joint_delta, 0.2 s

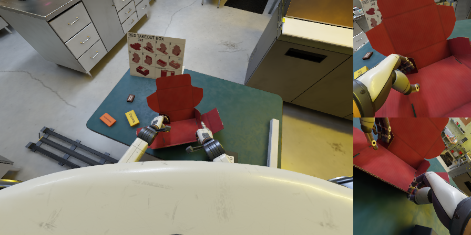R joints -21 12 -22 108 -13 -48 26, 366 -132 807, 3 0 -100, 99 10 3, 0, tips 16 39 125, 23 50 119, 4 54 118, -18 146 97, -31 110 98. L joints -6 10 -26 91 -2 -34 47, 461 59 801, 12 -41 -90, -99 -14 -7, 47, tips 15 -16 124, 21 -78 125, 4 -78 126, -13 -79 122, -28 -80 109. Torso joints 870. Base. Head 0 62. Camera 114 0 1562, 47 0 -88, 0 -100 0

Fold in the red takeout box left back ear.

R502499499496501498499500t502518494i498492496m500494498r500502497l499502499 L490515500505508515498501t500500500i500499501m500500500r500500500l500500499 B500500500
